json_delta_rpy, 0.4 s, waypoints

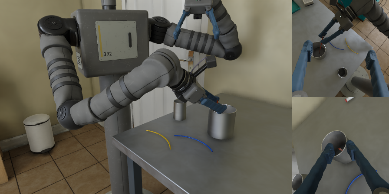R 519 170 984, 2 83 -56, 92 -24 -32, 28. L 380 191 1197, 50 -47 -73, -67 -74 1, 124. Camera 936 -295 1215, -85 43 -32, 46 89 -3

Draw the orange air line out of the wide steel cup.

{"right": {"position": {"x": 0.2, "y": 1.1, "z": -0.2}, "rotation": {"roll": 0.2, "pitch": -0.4, "yaw": 0.0}, "grip": 0.00}}
